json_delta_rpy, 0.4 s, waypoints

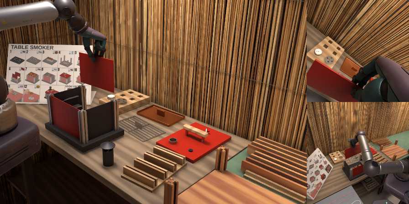R 594 22 302, 2 -8 -100, 94 -33 5, 0, tips 15 39 124, 24 51 125, 5 52 125, -10 42 56, -22 42 51. Base. Camera -473 -705 654, 84 37 -39, 41 -91 2

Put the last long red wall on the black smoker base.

{"arm": {"position": {"x": -0.8, "y": 1.8, "z": -16.0}, "rotation": {"roll": -0.7, "pitch": -1.8, "yaw": -2.5}, "thumb": {"thumb_x": 1.9, "thumb_y": 14.1, "thumb_z": -5.2}, "index": {"index_x": -2.4, "index_y": -8.2, "index_z": -3.6}, "middle": {"middle_x": 0.0, "middle_y": -6.6, "middle_z": -3.3}, "ring": {"ring_x": -0.2, "ring_y": -0.9, "ring_z": 1.1}, "little": {"little_x": 0.7, "little_y": -0.7, "little_z": 0.4}}, "base": {"forward": 1.1, "left": -0.1, "turn_left": 0.0}}
